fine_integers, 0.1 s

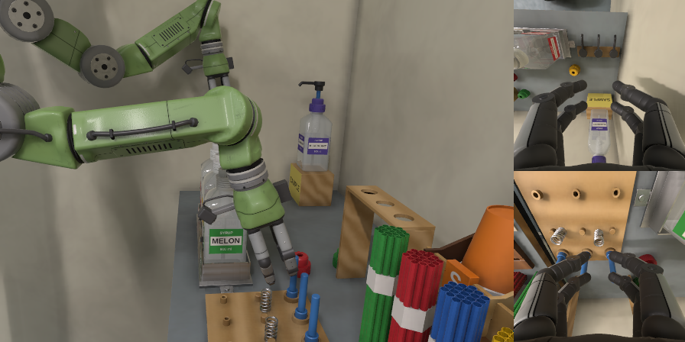R 515 -242 840, 34 -4 -94, 11 99 0, 28, tips 18 -22 147, 18 22 146, -18 22 146, -18 -22 146. L 527 314 1024, 21 -2 -98, 11 99 0, 36, tips 18 26 147, 18 -26 146, -18 -26 146, -18 26 146. Base. Camera 314 -778 1156, 27 92 -27, 96 -27 5
51451,-24169,84030,1533,27908,-284,2778,1839,-2159,14680,1842,2219,14642,-1842,2165,14635,-1842,-2160,14637,52702,31381,102447,1652,29279,-180,3624,1849,2619,14656,1842,-2605,14639,-1842,-2649,14642,-1842,2648,14637,0,0,0

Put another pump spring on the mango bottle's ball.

51435,-24124,81489,1534,27922,-277,2082,1839,-1559,14680,1842,1719,14642,-1842,1665,14635,-1842,-1660,14637,52688,31383,102449,1651,29278,-184,3647,1868,2657,14663,1842,-2677,14659,-1842,-2653,14673,-1842,2678,14631,8,-23,-4
